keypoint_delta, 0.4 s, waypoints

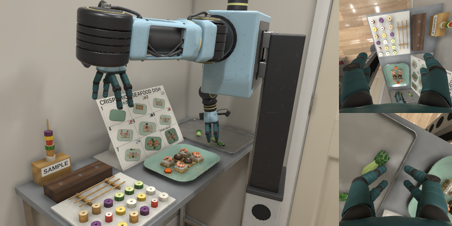R 228 502 1237, 18 98 -4, -23 0 -97, 35, tips 19 -26 131, 19 26 131, -19 27 132, -19 -26 131. L -161 215 797, 0 100 0, -70 0 71, 112, tips 19 66 131, 19 -66 131, -19 -66 131, -19 66 131. Base. Camera 560, 1 30 95, 100 -4 0

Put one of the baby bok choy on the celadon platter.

R552510540497505483422504526i500500500m500501500r500500500 L500500500500500500499500500 B500500500
